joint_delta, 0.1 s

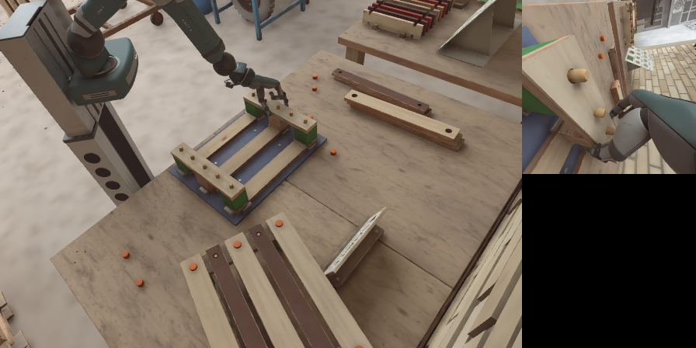R joints 15 46 108 -27 -54, 659 -181 947, 28 -58 -77, 91 42 1, 35, tips 15 12 124, 15 80 126, 7 45 63. Torso joints 729. Base. Camera 603 -1115 1738, -3 63 -77, 99 -10 -12

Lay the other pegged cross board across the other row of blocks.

R500500499500500503t501497500i500503500m500500500 B500500500
